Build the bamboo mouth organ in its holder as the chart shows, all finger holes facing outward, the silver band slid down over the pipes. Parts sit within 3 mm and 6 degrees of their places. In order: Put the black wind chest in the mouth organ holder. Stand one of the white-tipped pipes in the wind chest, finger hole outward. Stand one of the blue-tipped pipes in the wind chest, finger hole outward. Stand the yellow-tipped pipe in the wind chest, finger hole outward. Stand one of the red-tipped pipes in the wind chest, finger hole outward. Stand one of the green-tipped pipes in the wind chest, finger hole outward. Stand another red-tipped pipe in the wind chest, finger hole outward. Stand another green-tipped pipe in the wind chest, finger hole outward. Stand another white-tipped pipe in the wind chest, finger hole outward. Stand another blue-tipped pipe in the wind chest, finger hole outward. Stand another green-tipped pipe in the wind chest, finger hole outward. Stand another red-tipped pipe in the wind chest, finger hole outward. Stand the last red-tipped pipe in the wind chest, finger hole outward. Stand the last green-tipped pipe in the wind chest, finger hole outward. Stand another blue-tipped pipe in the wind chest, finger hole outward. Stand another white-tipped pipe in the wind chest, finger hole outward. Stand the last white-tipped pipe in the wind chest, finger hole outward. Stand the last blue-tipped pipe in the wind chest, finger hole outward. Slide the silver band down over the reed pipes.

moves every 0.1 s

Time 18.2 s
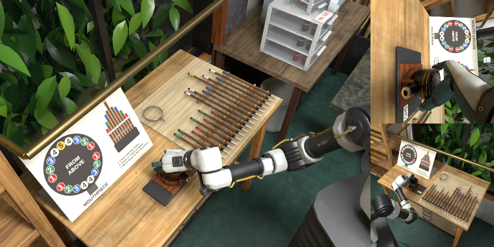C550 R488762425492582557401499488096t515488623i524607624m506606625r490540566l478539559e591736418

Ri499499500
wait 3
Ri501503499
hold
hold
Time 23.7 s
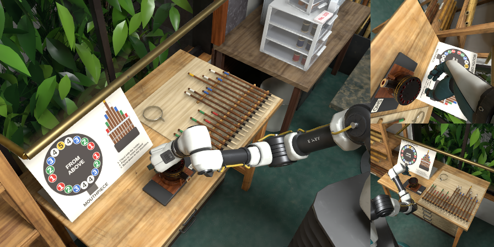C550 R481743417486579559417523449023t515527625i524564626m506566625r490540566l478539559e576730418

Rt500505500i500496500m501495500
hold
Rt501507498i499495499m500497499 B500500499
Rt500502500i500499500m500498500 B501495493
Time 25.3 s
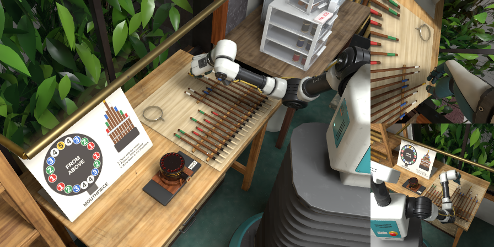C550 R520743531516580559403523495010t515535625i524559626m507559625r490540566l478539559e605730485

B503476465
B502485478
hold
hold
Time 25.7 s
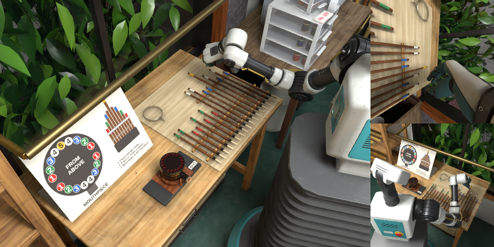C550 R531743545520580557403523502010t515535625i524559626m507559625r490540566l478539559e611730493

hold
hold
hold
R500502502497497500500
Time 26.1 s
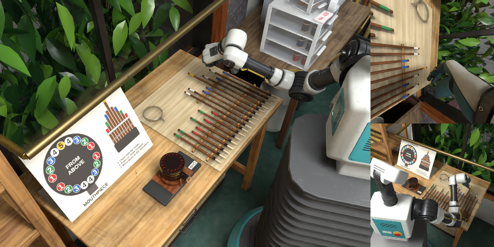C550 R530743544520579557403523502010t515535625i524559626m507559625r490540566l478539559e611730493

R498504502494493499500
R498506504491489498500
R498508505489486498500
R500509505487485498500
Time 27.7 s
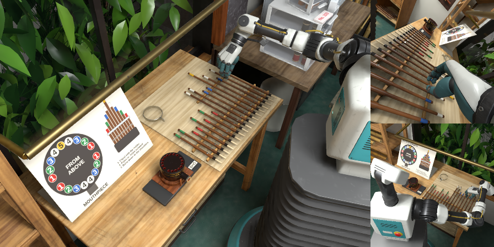C550 R546761544490599489437485424010t515535625i524559626m507559625r490540566l478539559e624705519

R503516494
R500510497
R500505498
R500500499500499500500
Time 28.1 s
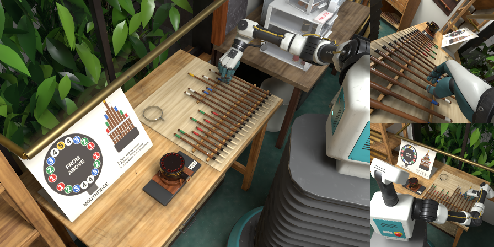C550 R547766543489598486439483423010t515535625i524559626m507559625r490540566l478539559e622708518

hold
R500498499500500500500
hold
R501500498
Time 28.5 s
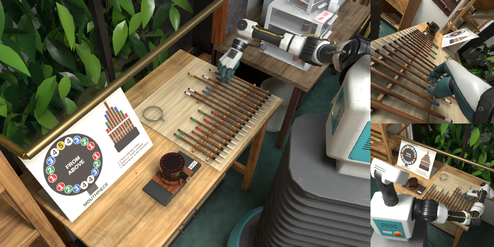C550 R546767543489598486439482423010t515535625i524559626m507559625r490540566l478539559e621708518

R502505497
R502511495501500499500
R502514495
R501515496
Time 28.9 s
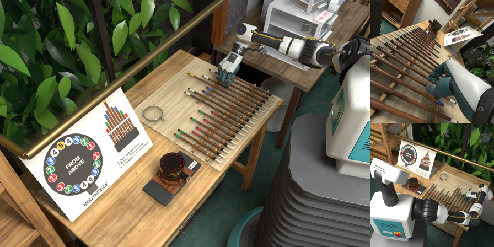C550 R547772542490599487439483423010t515535625i524559626m507559625r490540566l478539559e621710516

R500513497
R500510497
R500505498
R500502499
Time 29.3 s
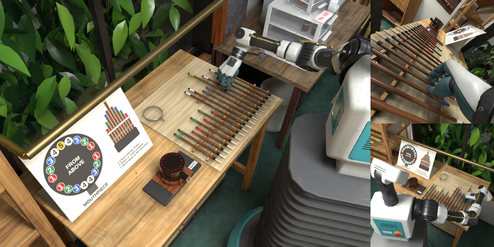C550 R547776541490599487439483423010t515534625i524559626m507559625r490540566l478539559e618712514

R500500499
hold
hold
Rm500501500
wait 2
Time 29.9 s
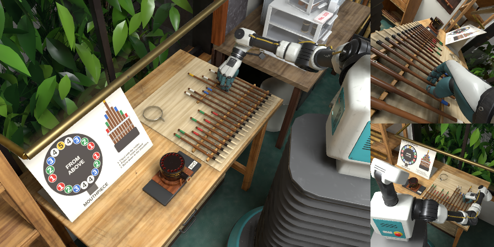C550 R547777541490599487439483423010t515534625i524559626m506559625r490540566l478539559e618712514

R502498498
hold
R501498499
hold
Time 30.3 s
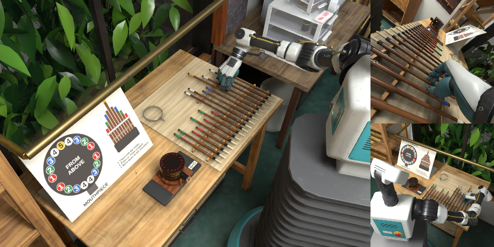C550 R547777541490599487439483423010t515535625i524559626m507560625r490540566l478539559e618712514

hold
hold
Rt500503500i500496500m500498500
Rt500505500i500494500m500495500
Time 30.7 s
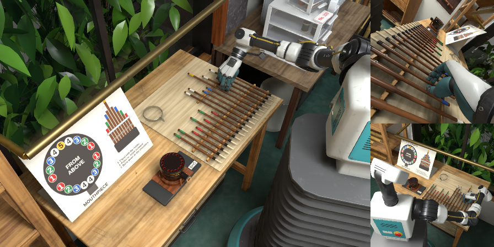C550 R547777541490599487439483423008t515536625i524558626m507559625r490540566l478539559e618712514

Rt500505500i500493500
Rt500502499i499497499m500499500
R501498499t500508497i498496497m499498498
Rt501513495i498494497m499496497r500500497l501501498
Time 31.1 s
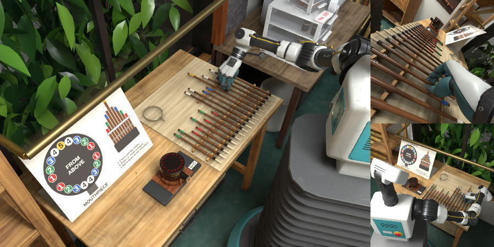C550 R547777541490599487439483423006t515536625i524556626m506557625r490540566l478539559e618712514

Rt502516494i498492497m499495497
Rt502515495m500495498r500500497l501501497
Rt502514496r500500497
Rl500500498
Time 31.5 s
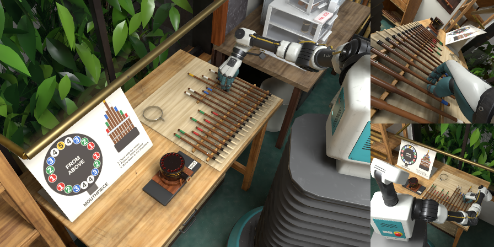C550 R547777541490599487439483423004t515537624i524556626m506557625r490540562l479540556e618712514

Rr500500497l500500498
hold
Rr500501497l500501498
hold
R501489498r500501498l500501498
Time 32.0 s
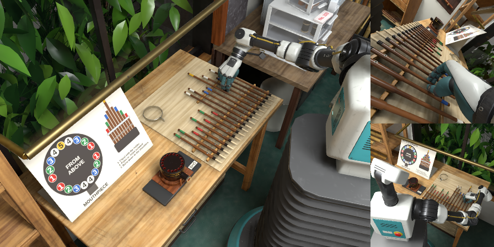C550 R547777541490599487439483423004t515538625i524556626m506557625r490541558l478541553e618712514

R500477498
R498470497500498501500r500501498l500501498
R494469493500496503500
R486468487500493508500
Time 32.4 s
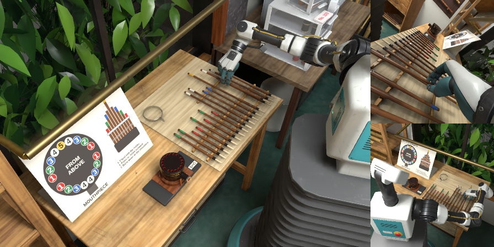C550 R545765539487598487443482420004t515538625i524556626m506557625r490542556l478542551e622708517

R478468481499490513500r500502499
R474469477499488516500
R475470476499486517500
R477472478499486517500
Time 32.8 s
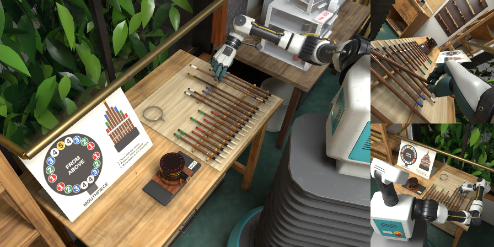C550 R534752530468593481464470412004t515538625i524556626m506557625r490543555l478542551e621707518

R480474480498488517500
R484479483498490514500
R489484488499493510500
R495491493500496505500
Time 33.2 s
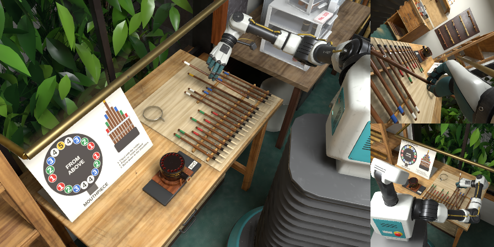C550 R527745524455586475481463409004t515538625i524556626m506557625r490543555l478542551e617708517

R499496496
hold
R501498499
hold
B500506506
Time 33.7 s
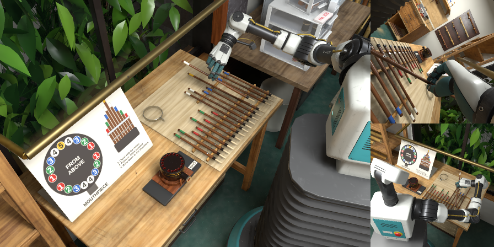C550 R527744524455585474482463409004t515538625i524556626m506557625r490543555l478542551e617708517

B499520518
R499497496500500500500 B499535532
B499543539
B499543538
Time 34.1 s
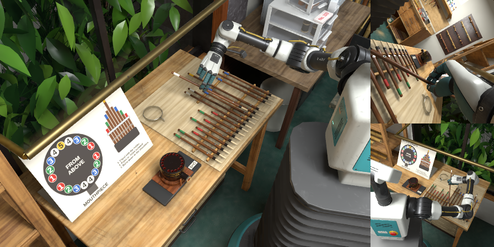C550 R517744508456585471489463408004t515538625i524556626m506557625r490543555l478542551e605708504

B499532529
B500515514
hold
R503502508
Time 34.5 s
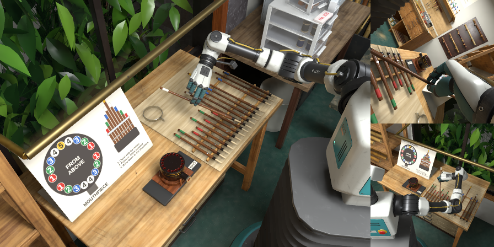C550 R508743488459586469495464407004t515538625i524556626m506557625r490543555l478542551e598707495

hold
hold
hold
hold
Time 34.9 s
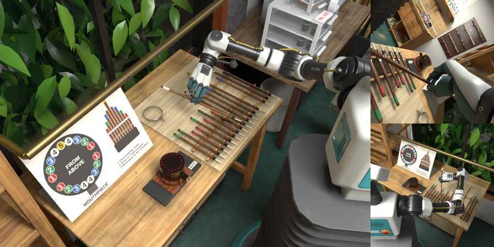C550 R508744490458585468495463407004t515538625i524556626m506557625r490543555l478542551e598708495

hold
hold
hold
hold
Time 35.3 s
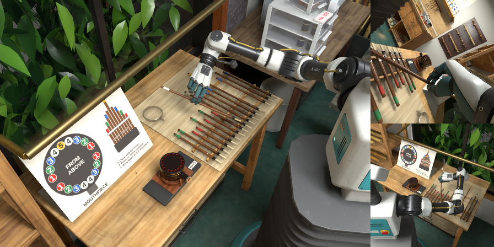C550 R508744490458585468495463407004t515538625i524556626m506557625r490543555l478542551e598708495

R498493493500498504500
R495488488499495508500
R492483483498492512500
R490480479497490515500
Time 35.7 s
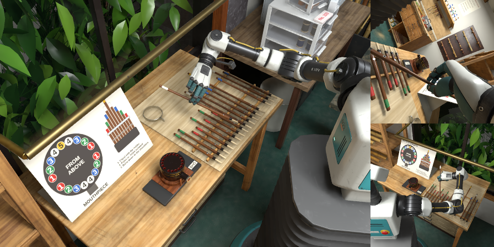C550 R507741487454582465502462408004t515538625i524556626m506557625r490543555l478542551e597708495

R489477475497489518500
R490476474497489519500
R491475474497489519500
R491475474497489519500
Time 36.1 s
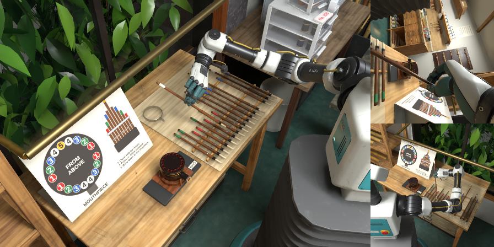C550 R501730475439564452529462412004t515538625i524556626m506557625r490543555l478542551e594709493

R492475474496489520500
R493475474496489520500
R494475473497489519500
R494475473497490519500
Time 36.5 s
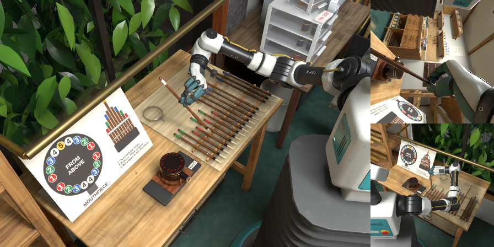C550 R497720464433542439553470421004t515538625i524556626m506557625r490543555l478542551e589711490

R494474473496490520500
R495474473496490520500
R495473473496491520500
R495473473496491519500
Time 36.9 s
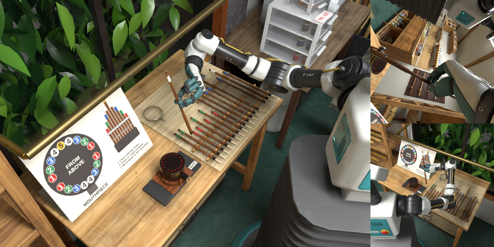C550 R494708452433519428570484431004t515538625i524556626m506557625r490543555l478542551e583712485

R494474474497491518500
R494477476498492516500
R494486481499495511500
R494496487499498506500
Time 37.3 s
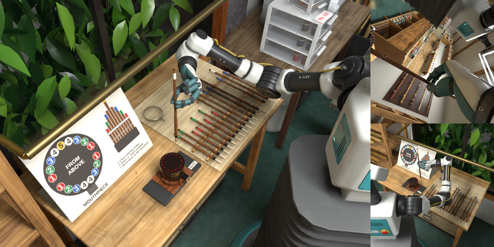C550 R492699443439502421579498439004t515538625i524556626m506557625r490543555l478542551e576713480

R496500492
R499500496
hold
hold
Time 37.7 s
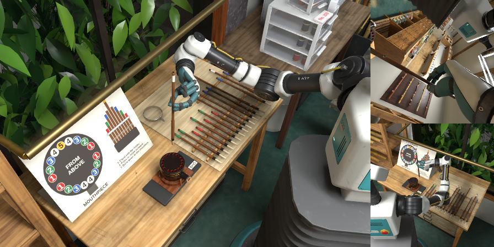C550 R490700441440500420580500440004t515538625i524556626m506557625r490543555l478542551e574713478

hold
R496502494
R492505490499501498500
R490506488
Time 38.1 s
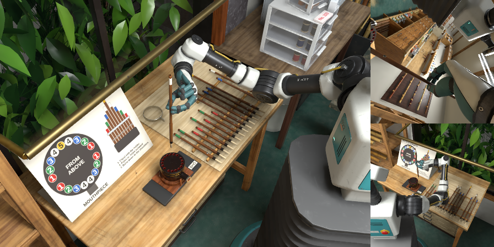C550 R488702439439500421579498439004t515538625i524556626m506557625r490543555l478542551e573714476

R490507488499501498500
R492505489
R494503491
R496501494
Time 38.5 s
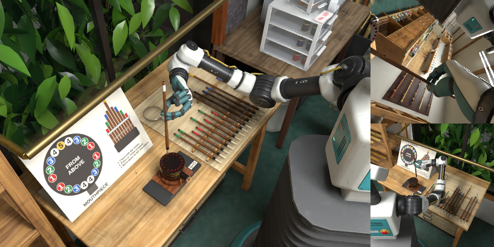C550 R484704435439500421579496439004t515538625i524556626m506557625r490543555l478542551e570715471

R499500496
R500499497
hold
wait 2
R501500499
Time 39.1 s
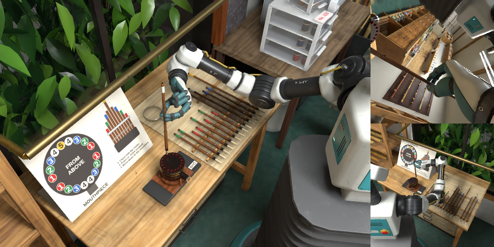C550 R484705434439500421579496439004t515538625i524556626m506557625r490543555l478542551e569715471

R501501499500500499500
R501502499
R501502499
hold
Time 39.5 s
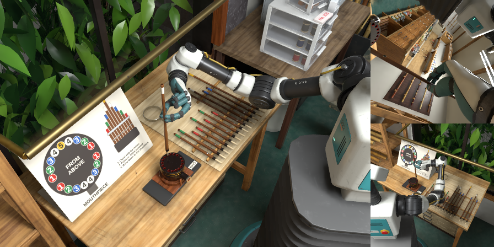C550 R484706434439501421579495439004t515538625i524556626m506557625r490543555l478542551e569715470

hold
hold
R502501498
R502504498499501501500
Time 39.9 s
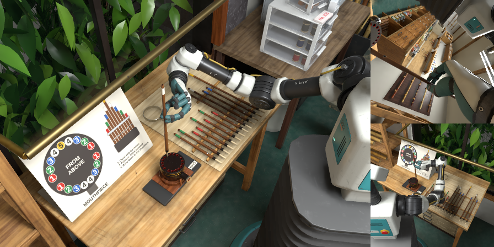C550 R484707434439501421579495439004t515538625i524556626m506557625r490543555l478542551e569716470

R501505498
R501505499
R501506499
R501508499
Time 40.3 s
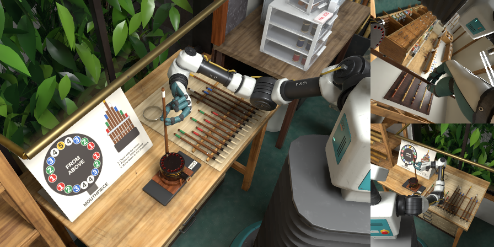C550 R484710434438500422578495438004t515538625i524556626m506557625r490543555l478542551e570717470

R501508499
R501506499
R501503499
hold
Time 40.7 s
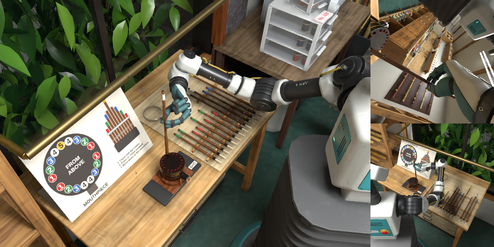C550 R484713434438500422578495438004t515538625i524556626m506557625r490543555l478542551e570717469

hold
R501498498
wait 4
R501498498
hold
Rt501514495i499493498
hold
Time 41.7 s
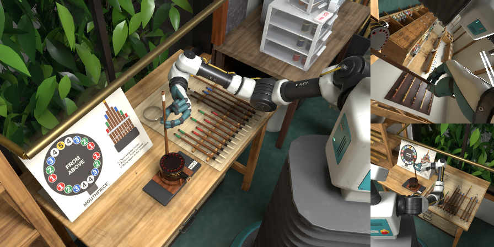C550 R484713434438500422578495438004t515538625i524556626m506557625r490543555l478542551e570717469

Rt501507498i499496499m500497499
Rt500499500i499500500m500499500
Rt500498500i499502500m500502500
Rt500496500i500504500m500504500
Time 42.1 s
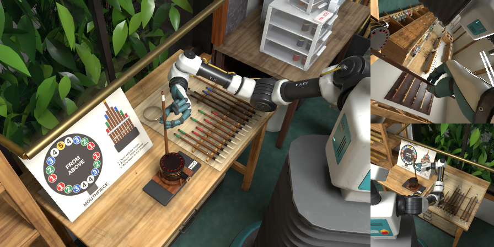C550 R484713434438500422578495438008t515535625i523558626m506559625r490543555l478542551e570717469

Rt500497500i500504500m500505500
Rt500497500i500504500m500502500r500499501l500500501
Rr500498504l500498504
Ri500501499m500499500l500499503
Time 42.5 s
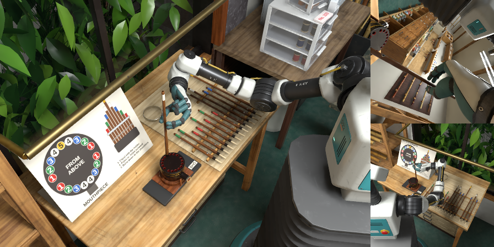C550 R484713434438500422578495438015t514532625i524562626m506562625r490542558l478541553e570717469

R501499499501503500500i500499499r500498506l501498505
R502499498501509500500r500499504l501500503
R503498497501515501500l500500503
R504498497502520502500r500500502l500500502
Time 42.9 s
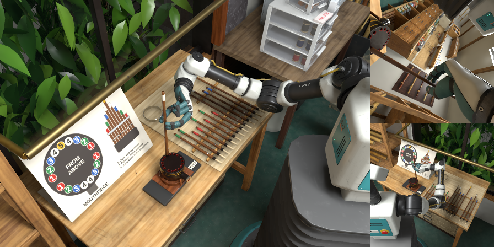C550 R484713434426500432568497427014t515532625i524561625m506561625r490541563l478540557e577721471

R504498496502523502500r500500502
R504499495502524501500r500500502
R504499495502524501500r500500502l501500501
R503499494501524501500
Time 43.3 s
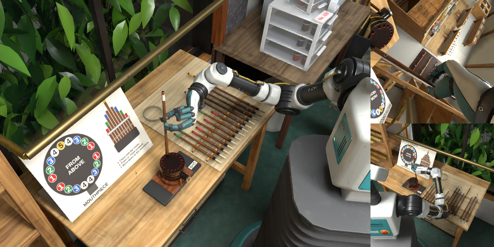C550 R484713434408501462538501408014t515532625i524561625m506561625r490540565l479540558e594728473

R502498495500521501500
R502498496500517501500l500499501
R501498497500511500500
hold
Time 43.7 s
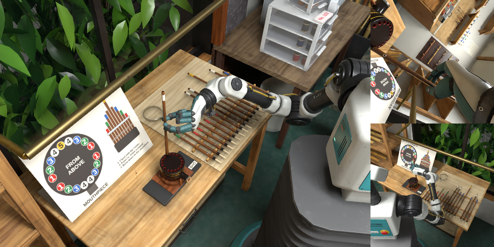C550 R485713433402501482518500402014t515532625i524561625m506561625r490540566l479539560e602734466

hold
hold
hold
hold
Rt500506500i500495500m500495500
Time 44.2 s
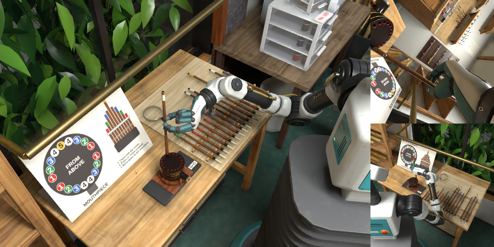C550 R484713433402501482518500402014t515532625i524561625m506561625r490540566l479539560e602734466

hold
Rt500506500i500495500m500494500
Rt500501500i500498500
Rt501504499m500499499l500500499
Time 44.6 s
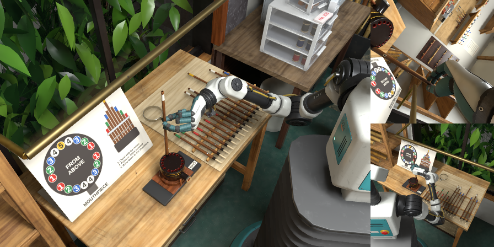C550 R484713433402501482518500402007t515536625i524557626m507557626r490540566l479539559e602734466

Rr500500499
Rr500500498l500501498
hold
hold
R500499500500496500500
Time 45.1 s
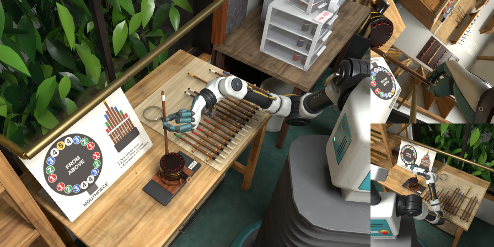C550 R484713433402501481519500402007t515536625i524557626m507558626r490540564l478540558e602734466

R500499500500491500500
R499499502500485500500
R499499502500481500500
R498499503500479500500
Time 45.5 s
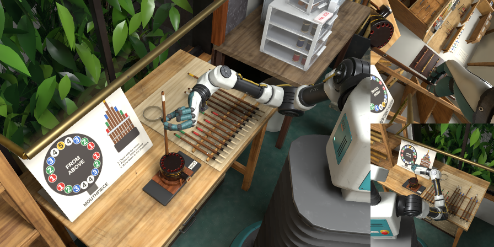C550 R484713434409501460540500409007t515536625i524557626m507558626r490540564l478540558e596729472

R498499503500477500500
R498498502500476500500
R498498502500477500500
R498498501500479500500
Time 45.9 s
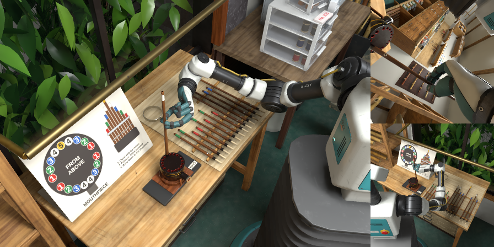C550 R484713434427500432568500427007t515536625i524557626m507558626r490540564l478540558e581723472

R498498500500481500500
R499498500501486500500
R500498500501490500500
R501498499
